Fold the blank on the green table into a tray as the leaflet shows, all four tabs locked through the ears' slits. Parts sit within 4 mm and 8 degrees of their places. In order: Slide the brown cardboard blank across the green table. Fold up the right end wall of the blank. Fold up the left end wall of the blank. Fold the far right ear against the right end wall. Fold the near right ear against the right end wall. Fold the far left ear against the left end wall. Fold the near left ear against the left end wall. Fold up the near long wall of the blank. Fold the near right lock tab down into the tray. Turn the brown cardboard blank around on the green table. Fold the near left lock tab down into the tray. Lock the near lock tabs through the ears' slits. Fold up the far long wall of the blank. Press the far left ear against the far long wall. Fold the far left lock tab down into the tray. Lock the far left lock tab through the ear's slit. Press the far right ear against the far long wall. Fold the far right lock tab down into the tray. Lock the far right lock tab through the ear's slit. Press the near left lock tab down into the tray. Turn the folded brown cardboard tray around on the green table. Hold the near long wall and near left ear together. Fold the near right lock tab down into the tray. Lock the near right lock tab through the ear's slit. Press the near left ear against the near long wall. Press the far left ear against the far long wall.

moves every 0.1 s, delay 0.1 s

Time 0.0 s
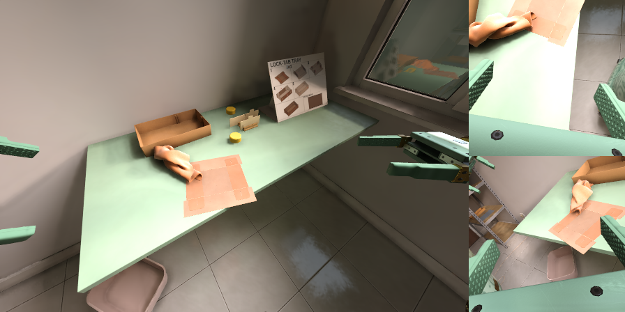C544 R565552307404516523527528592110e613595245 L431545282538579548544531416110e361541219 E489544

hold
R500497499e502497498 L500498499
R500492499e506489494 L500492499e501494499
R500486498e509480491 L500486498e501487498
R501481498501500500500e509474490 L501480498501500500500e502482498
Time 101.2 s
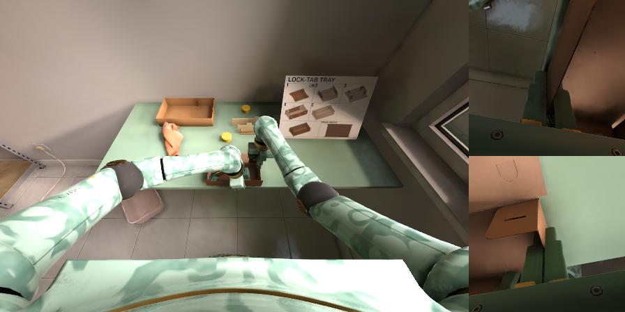C554 R526652344500599483600500499000e550594285 L508659323526597501502498600004e431584294 E500554

L499503500
L497504500
L491505500
L485505500
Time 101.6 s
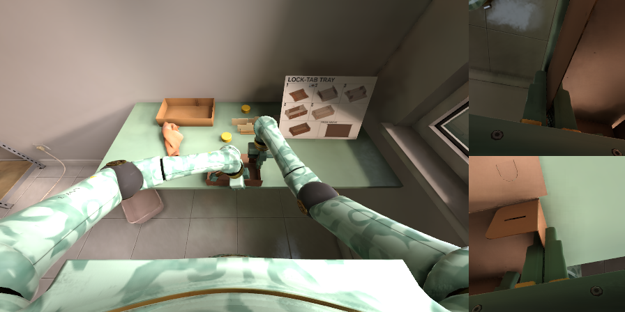C554 R526652344500599483600500499000e550594285 L508659323527596501502498600004e430584294 E500554

L478505500
L476505500
L476505500
L476505500
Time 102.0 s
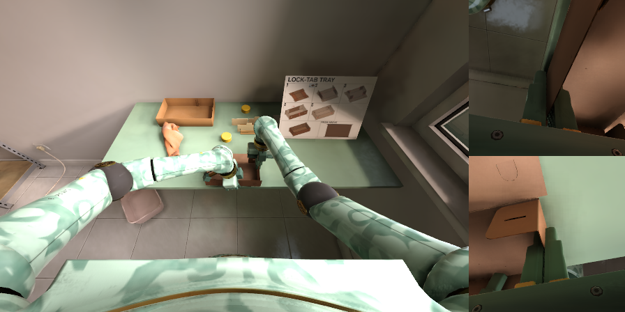C554 R525652344499599483600501499000e550594285 L502658323528596502502498600004e424584294 E500554

L476505500
L476505500
L477505500
L478505500
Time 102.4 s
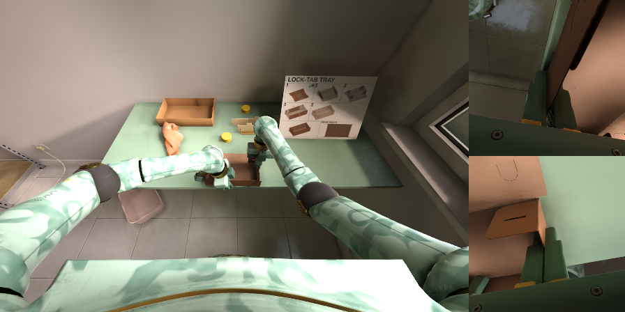C554 R525652344498598483600501499000e550594285 L494658323528596502502498600004e417584292 E500554

L482505500
L487504500
L494497499
L501490499
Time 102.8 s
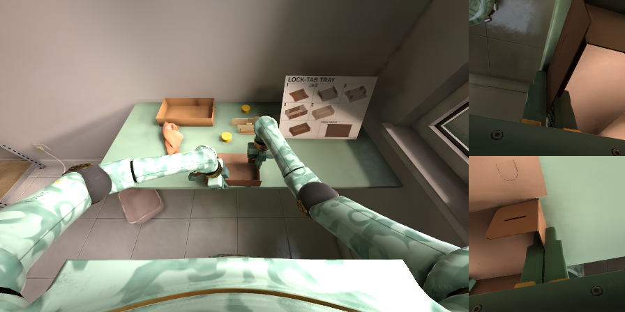C554 R525652344498598483600501499000e550594285 L489658323527596502502498600004e413583291 E500554

L521489499
L538494498
L545499498
L540501499
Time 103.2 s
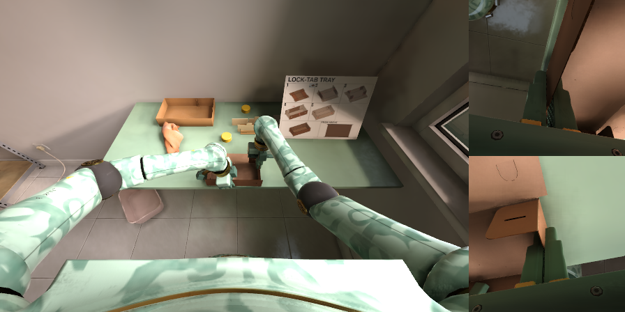C554 R526652344500598483600500499000e550594285 L499656323526596501502498600004e419582293 E500554

L526504499
L512507499
L502509500
L497508500
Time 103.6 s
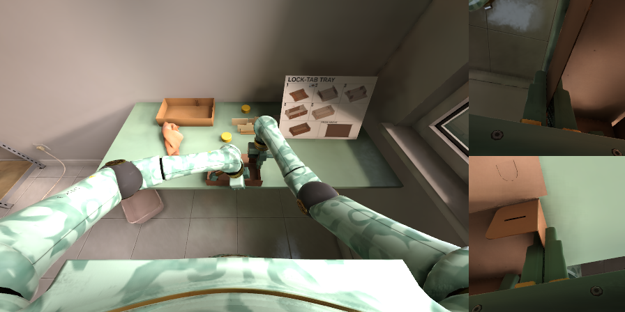C554 R526652344500598483600500499000e550594285 L508658323526597501502498600004e430584295 E500554

L492505500
L485505500
L479505501
L477505501
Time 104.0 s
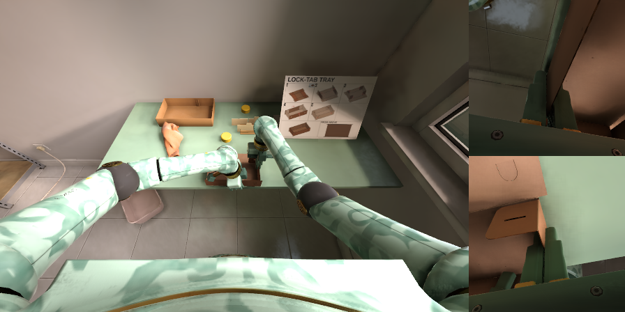C554 R526652344499599483600501499000e550594285 L505659323527596502502498600004e428585294 E500554

L476505500
L476505500
L475505500
L475505500
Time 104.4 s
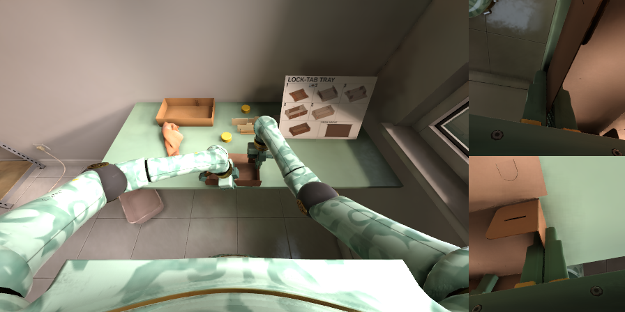C554 R525652344498598483600501499000e550594285 L498658323528596502502498600004e421584293 E500554

L477505499
L480505499
L482505499
L487504500500500501500
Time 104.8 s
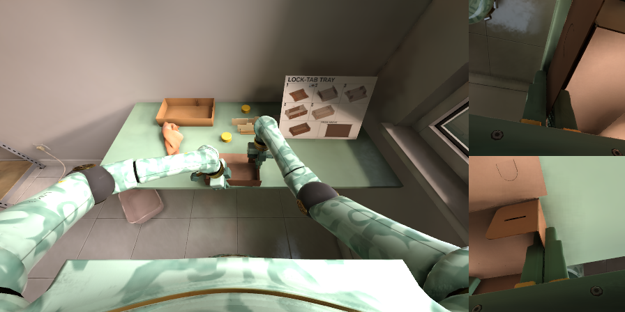C554 R525652344498598483600501498000e550594285 L490658323528596502502498600004e414584291 E500554

L492497500500500497500
L497489499500500492500
L501483499500501487500
L501483499500501484500
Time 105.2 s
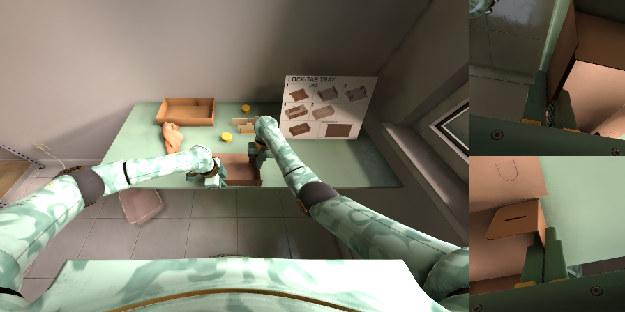C554 R526652344499598482600500499000e550594285 L488656323536593502502498600004e409583289 E500554

L500485500500500482500
L500487501499500483500
L500492501499500489500
hold
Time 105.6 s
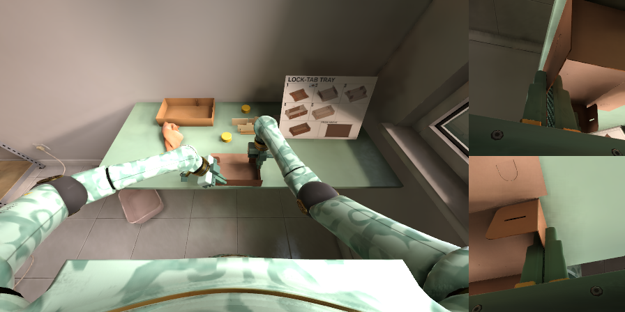C554 R526652344500598483600500499000e550594285 L489650323556583500502498600004e401584284 E500554

hold
L500500499500500500495
hold
hold
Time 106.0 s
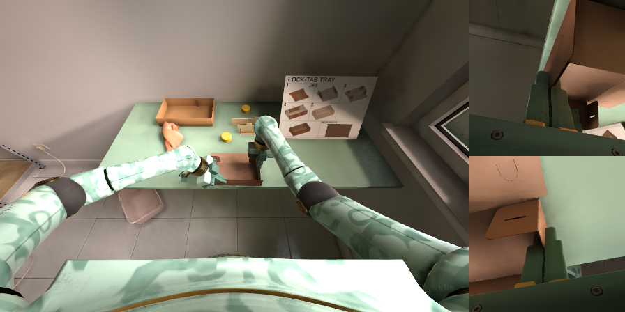C554 R526652344500599483600500499000e550594285 L489650323558582500502499600000e401584283 E500554

L500499501
hold
hold
R500500499500499500520
hold
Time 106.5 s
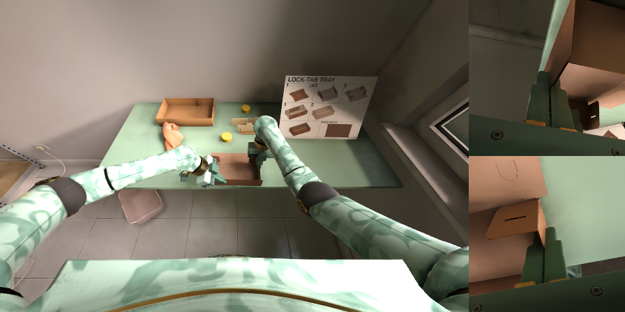C554 R526652344500599483600500499001e550594285 L489650323558582499503499600000e401584283 E500554

hold
hold
R501487500500500500508
R501466499
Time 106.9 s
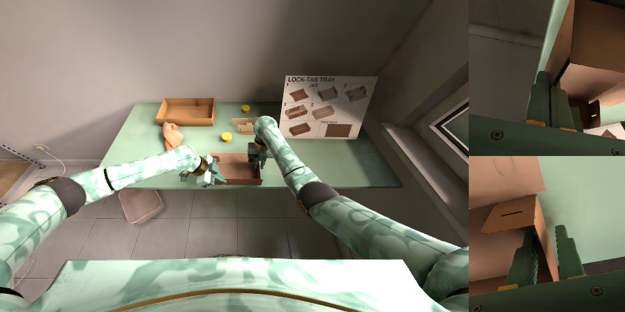C554 R526652344500599483600500500028e550594285 L489650323558582500502499600000e401584283 E500554

R505458497505500500505e489509488
R512465495512501500500
R518477493516501499500
R519487492517501499500
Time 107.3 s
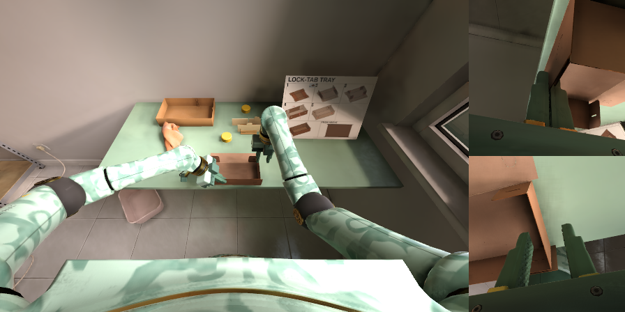C554 R530637343499600495600501499033e548598279 L489650323558582500502499600000e401584283 E500554

R519492492518500499505
R518493492518500499500
R517493492518499499500
R515494492518497498500
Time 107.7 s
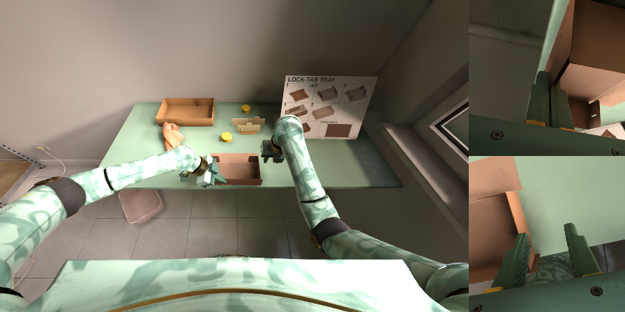C554 R537633340501598521600500499038e558607267 L489650323558582500502499600000e401584283 E500554

R511496491517495497504
R506499491515492495500
R502501491514490494500
R501502491514489493500
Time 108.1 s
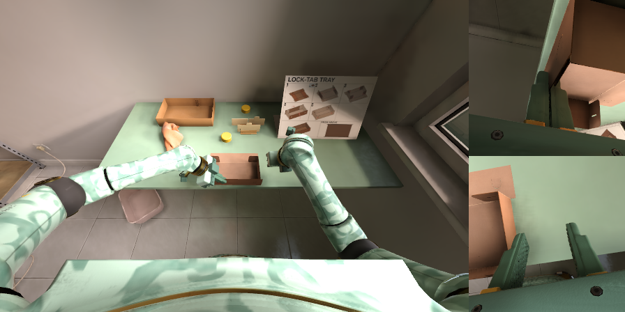C554 R541632336503590544600493507042e573610256 L489650323558582500502499600000e401584283 E500554

R501501491513489493504
R500501490513489493500
R499502490513489493500
R500502491513489493500
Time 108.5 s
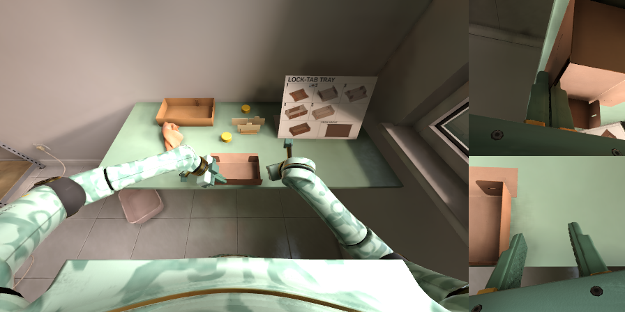C554 R541633332503579561596480520046e585608248 L489650323558582500502499600000e401584283 E500554

R500502491513489493504
R499501490513489493500
R499501490513489493500
R500501490513489493500
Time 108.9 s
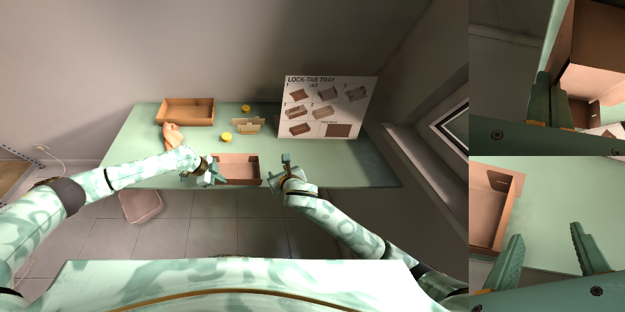C554 R541633328500566575589465530050e596605242 L489650323558582500502499600000e401584283 E500554

R499501489513489493503
R499501489513489493500
R499502489513489493500
R499501490513489493500
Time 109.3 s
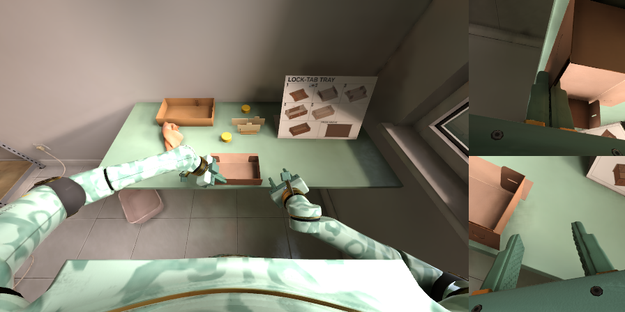C554 R541634324493551586579450536053e604600238 L489650323558582500502499600000e401584283 E500554

R499501489513488493504
R499501489514489493500
R498501489514489493500
R498502488513489493500
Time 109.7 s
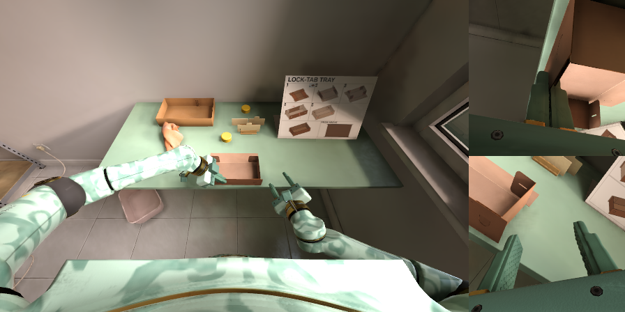C554 R540635319483535592567435536057e609596234 L489650323558582500502499600000e400584283 E500554

R498502489513489493503
R497502491513489492500
R495503492512488492500
R493503495511489491500
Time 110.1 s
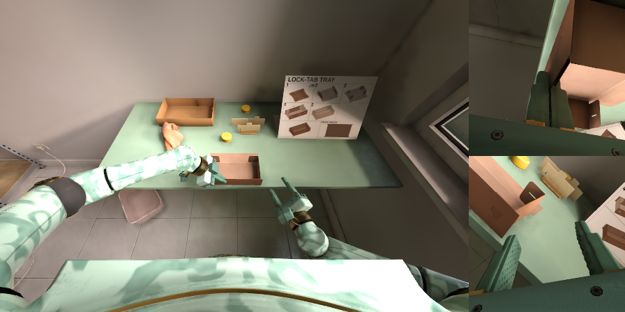C554 R539635315471520594553422533060e612594233 L489650323558582500502499600000e400584283 E500554

R492504497511489490500
R491504498511489490500
R492505498511489490500
R491505498511489490500
